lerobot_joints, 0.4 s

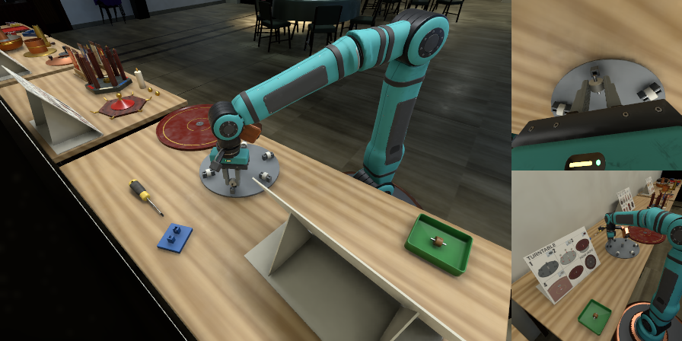R joints 23 3 108 0 69 113, 614 -237 52, 0 0 -100, 68 -73 0, 25. Base. Camera 909 251 603, -47 -58 -67, -77 64 -2
{"j1.pos": 23.3, "j2.pos": 2.6, "j3.pos": 108.4, "j4.pos": 0.3, "j5.pos": 69.0, "j6.pos": 113.4, "grip.pos": 22, "forward.pos": 0.0, "left.pos": 0.0, "turn_left.pos": 0.0}

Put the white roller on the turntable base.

{"j1.pos": 23.4, "j2.pos": 3.1, "j3.pos": 109.7, "j4.pos": 0.3, "j5.pos": 67.3, "j6.pos": 112.8, "grip.pos": 17, "forward.pos": 0.0, "left.pos": 0.0, "turn_left.pos": 0.0}
